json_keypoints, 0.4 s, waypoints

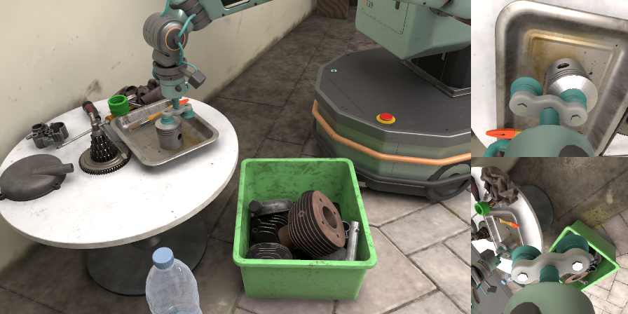R 457 -123 574, 45 15 -88, -79 -39 -47, 40. L 713 156 382, 2 0 -100, 97 26 2, 0. Camera 760 931 853, -17 -77 -61, -96 26 -6
{"right": {"points": [403.8, -141.4, 680.3, 481.0, -111.5, 588.5, 433.6, -135.2, 560.4]}, "left": {"points": [710.3, 156.2, 501.9, 722.6, 158.7, 382.1, 703.3, 153.6, 381.7]}}

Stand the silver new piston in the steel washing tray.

{"right": {"points": [403.5, -141.2, 680.4, 480.8, -111.4, 588.6, 433.3, -135.0, 560.5]}, "left": {"points": [710.3, 158.2, 501.8, 740.9, 164.8, 382.1, 682.9, 149.4, 381.5]}}
